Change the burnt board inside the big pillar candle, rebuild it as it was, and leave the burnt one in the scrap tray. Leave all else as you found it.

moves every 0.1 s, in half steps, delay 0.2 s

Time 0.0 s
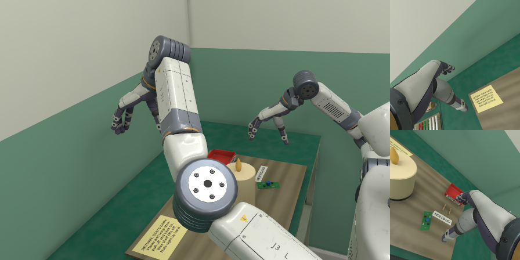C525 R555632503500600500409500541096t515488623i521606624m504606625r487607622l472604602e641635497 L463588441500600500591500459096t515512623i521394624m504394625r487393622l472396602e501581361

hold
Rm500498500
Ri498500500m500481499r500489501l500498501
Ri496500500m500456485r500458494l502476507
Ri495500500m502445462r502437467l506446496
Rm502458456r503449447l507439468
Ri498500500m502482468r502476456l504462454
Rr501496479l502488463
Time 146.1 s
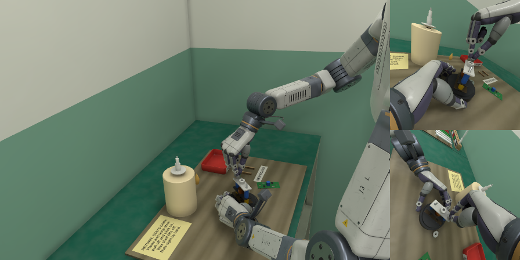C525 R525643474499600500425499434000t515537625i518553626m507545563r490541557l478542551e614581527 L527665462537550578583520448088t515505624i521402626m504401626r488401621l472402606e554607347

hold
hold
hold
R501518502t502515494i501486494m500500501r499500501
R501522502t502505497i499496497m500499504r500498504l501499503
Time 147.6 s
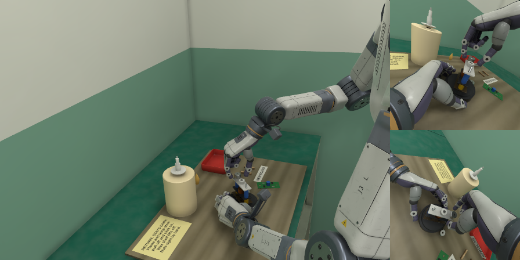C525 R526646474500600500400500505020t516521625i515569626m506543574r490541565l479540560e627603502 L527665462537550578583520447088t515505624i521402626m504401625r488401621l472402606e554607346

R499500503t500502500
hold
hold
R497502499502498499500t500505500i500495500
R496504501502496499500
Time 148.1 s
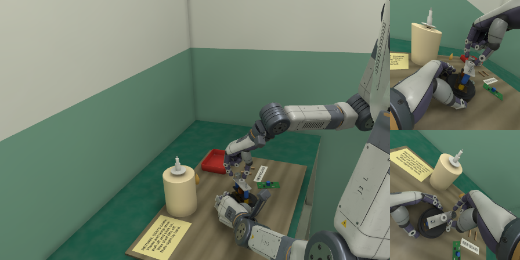C525 R526646475499600500407499538015t515526625i515568625m506544574r490541566l479540560e627607493 L527665462537550578583520447088t515505624i521402626m504402625r488401621l472402606e554607347

Rt500505500i500495500
Rt499500500i501494500
Rt500500499i501494500
Ri501494500
Rt500508498i500496498m500500499
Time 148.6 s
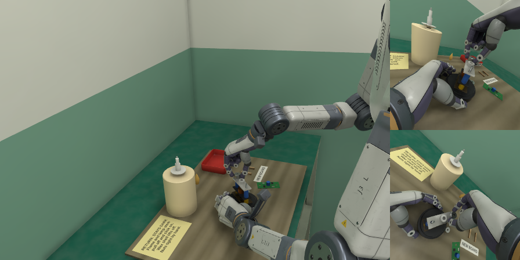C525 R525646475500600501407500536009t515529625i516562626m506544574r490541566l479540560e627606494 L527665462537550578583520448088t515505624i521402626m504402625r488401621l472402606e554607347

Rt501514497i501492497m500500497r500500497l500500498
R500498500t502518496i502488495
R500496500i502487495m500500497r500500497l501500497
Ri502486495m500500497r500500497 Lm499500500
R500498500500492500500m500500497r500500497l501500498
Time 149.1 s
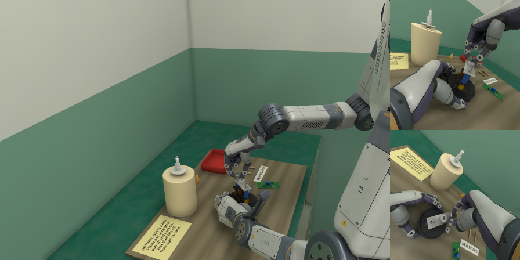C525 R525646475500600501407500536007t515530624i516560625m506544572r490541563l479540558e627606494 L527665462537550578583520448088t515505624i521402626m504402625r488401621l472402606e554607347

R499498498500454500500m500500497r500500497l500500498
R499500498500412500500
R500500500500388500500m500500497r500500497l500500498 Lm500500499
R501500502497382499500
R499498503497386499500m500500497r500501498l500501498
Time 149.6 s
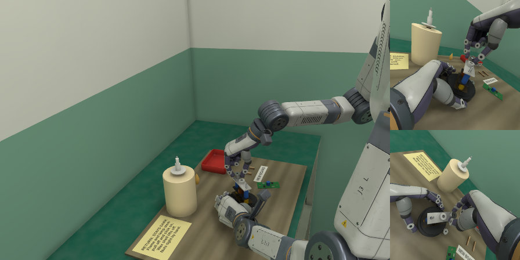C525 R525646474500600501400500499007t515530624i516560625m506544568r490540560l479540555e625598509 L527665462537550578583520448088t515505624i521402626m504402625r488401621l472402606e554607347

R498496501498392501500
R498494501498418501500m500500497r499501499l500501498e445446543
R498494501498458501500 Lm500500501
R500494500497486499500m500501498r499501499l500501499
R500498500
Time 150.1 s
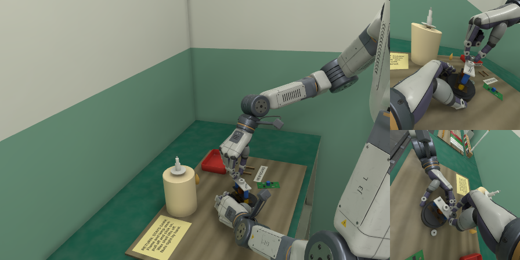C525 R525645474499600501433500425007t516530625i516560625m506544564r490541557l479541552e614583525 L527665462537550578583520448088t515505624i521402626m504402624r488401621l472402606e554607347

hold
R500500500r500501499
hold
R500496500
R500482500
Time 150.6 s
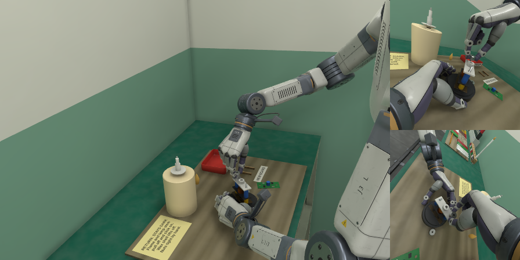C525 R525645474500600500435499424007t516530625i516560625m506545563r490542556l478542551e613583525 L527665462537550578583520448088t515505624i521402626m504401625r488401621l472402606e554607347

R503470508 Lm501501500
R510478534
R516502561
R521532575
R520552571 Lm499500500
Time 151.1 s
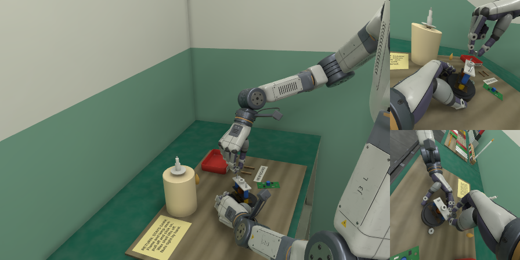C525 R526641478500600500435499424007t516530625i516560625m506545563r490543556l478542551e616580528 L527665462537550578583520448088t515505624i521402626m505402625r488401621l472402606e554607347

R517572556
R511584538
R504584521
R503576512
R502556506
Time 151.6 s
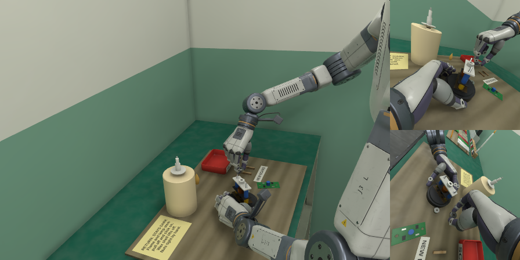C525 R530656492500600499435499424007t516530625i516560625m506545563r490543556l478542551e619583526 L527665462537550578583520448088t515505624i521402626m504402625r488401621l472402606e554607347

R501538502
R500516500
hold
R500500500503500501500
hold
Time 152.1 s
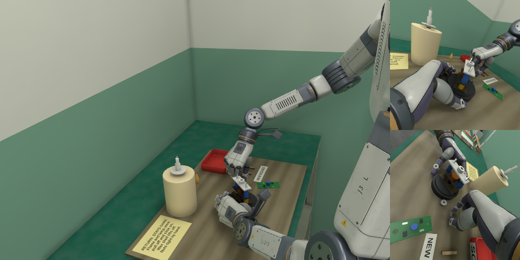C525 R531667493500600499435499424007t516530625i516560625m506545563r490543556l478542551e618586523 L527665462537550578583520448088t515505624i521402626m504402625r488401621l472402606e554607347

hold
hold
R503506501
R504514499503500501500
R503516498
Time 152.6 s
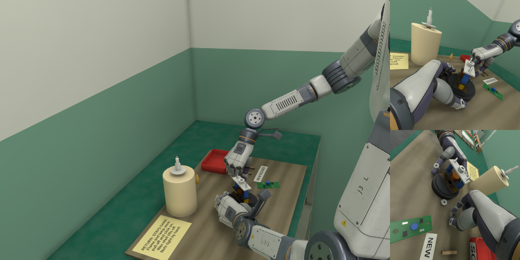C525 R531667493499600500435500424007t516530625i516560625m506545563r490543556l478542551e618586523 L527665462537550578583520448088t515505624i521402626m504402625r488401621l472402606e554607347

R501512497
hold
hold
hold
R500506500t500508498i501493498
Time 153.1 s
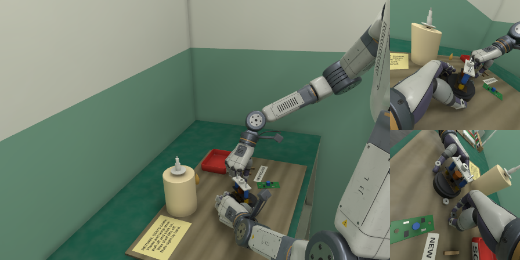C525 R531669493499600502435501424008t516530625i516560625m506545563r490543556l478542551e618587522 L527665462537550578583520448088t515505624i521402626m504401625r488401621l472402606e554607347

R500508500t500501500i500500501
Rt500498500i500502500
Rt500496500i499505500
Rt500492500i499512500m500500502r500499502l500499501
Rt499491500i499513500m500497504r500497503l500498504
Rt499491500i499513500m500500505r500498506l500499503
Rt499491500i499511500m500499507r500499504l501499505
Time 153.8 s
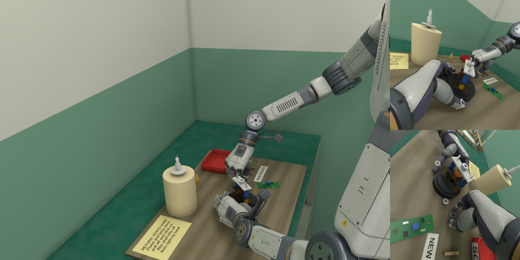C525 R531669493499600502435501424015t516526624i515567625m506544564r490541558l478541553e618587522 L527665462537550578583520448088t515505624i521402626m504401625r488401621l472402606e554607347

Rm500500506r500500503l501499504
Rt500497500i500503501m500500506r500500505l501499505 Lt500510497i500488496m500487497r500488498l500492496
Rt501506500i501497501m500500503r500500504l501500502 Lt500517493i500483493m500479493r500483495l500486491
Rt501513498i502491499m500500499r500501500l500501499 Lm500483494
Rt501517497i502487498m500500497r500500497l501500497 Li500493496m500494497
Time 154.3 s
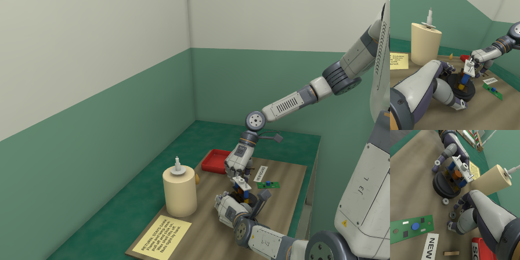C525 R531669493499600501435500424023t515521624i515573625m506544573r490540565l479539559e618587522 L527665462537550578583520448096t515513622i521392623m504390623r488391620l473396603e554607347

Ri501487497m500500497r500500497l501500497
Rt499491502i499503501m500500502r500500502l500500502 Lm500502501l499496497
Rt499486503i499506502r500500502l500500502
Rt499485502i499507502r500500502
Ri499507502m500500502r500500502l500500501 L499500503500494500500
